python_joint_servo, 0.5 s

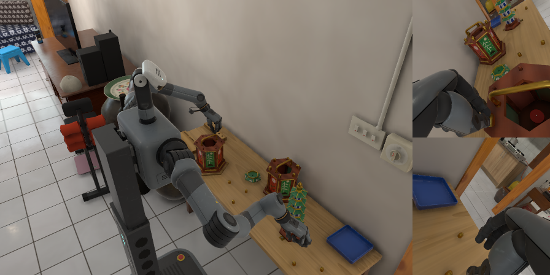R joints -17 82 -24 116 18 -65 111, 425 -506 165, 3 -4 -100, 51 -86 5, 38, tips 17 20 123, 26 74 125, 6 74 124, -13 40 67. L joints 45 82 -65 101 116 -38 -51, 545 301 206, 2 -4 -100, -49 87 -4, 0, tips 17 -41 124, 24 -53 125, 6 -51 124, -13 -41 61. Torso joints 778. Base. Camera -307 -1063 1345, 40 70 -59, 85 -53 -4
right.servo_j([-0.294, 1.424, -0.421, 2.026, 0.308, -1.141, 1.933])
right.gripper.move(0.038)
right.move_thumb(0.017, 0.020, 0.123)
right.move_index(0.026, 0.074, 0.125)
right.move_middle(0.006, 0.074, 0.124)
right.move_ring(-0.013, 0.040, 0.067)
left.servo_j([0.793, 1.432, -1.130, 1.763, 2.032, -0.661, -0.884])
left.gripper.move(0.000)
left.move_thumb(0.017, -0.041, 0.124)
left.move_index(0.024, -0.053, 0.125)
left.move_middle(0.006, -0.051, 0.124)
left.move_ring(-0.013, -0.041, 0.061)
torso.move(0.778)
base.move(0.000, 0.000, 0.000)

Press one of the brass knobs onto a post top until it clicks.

right.servo_j([-0.273, 1.414, -0.433, 2.022, 0.309, -1.154, 1.925])
right.move_middle(0.006, 0.073, 0.124)
right.move_ring(-0.013, 0.040, 0.066)
left.servo_j([0.794, 1.390, -1.164, 1.704, 2.052, -0.647, -0.934])
left.move_thumb(0.018, -0.047, 0.122)
left.move_index(0.024, -0.049, 0.124)
left.move_middle(0.006, -0.048, 0.123)
